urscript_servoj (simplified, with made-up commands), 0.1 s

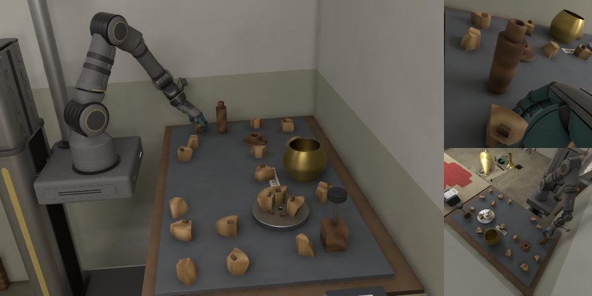R joints -43 22 12 120 -62 43 158, 379 277 44, 18 34 -92, 68 -72 -14, 40, tips 13 13 104, 18 65 105, 4 66 105. Torso joints 460. Base. Camera 426 -1177 694, 2 89 -46, 100 -5 -5
servoj([-0.7436, 0.3893, 0.2127, 2.0958, -1.0777, 0.7511, 2.7499])
rq_move(128)
set_thumb([0.013, 0.013, 0.104])
set_index([0.018, 0.065, 0.105])
set_middle([0.004, 0.066, 0.105])
set_torso([0.460])
set_base([0.000, 0.000, 0.0000])

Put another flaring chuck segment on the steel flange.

servoj([-0.7456, 0.3934, 0.2110, 2.0961, -1.0822, 0.7496, 2.7559])
rq_move(152)
set_thumb([0.013, 0.017, 0.104])
set_index([0.018, 0.060, 0.105])
set_middle([0.004, 0.061, 0.105])
set_base([0.000, 0.000, 0.0002])
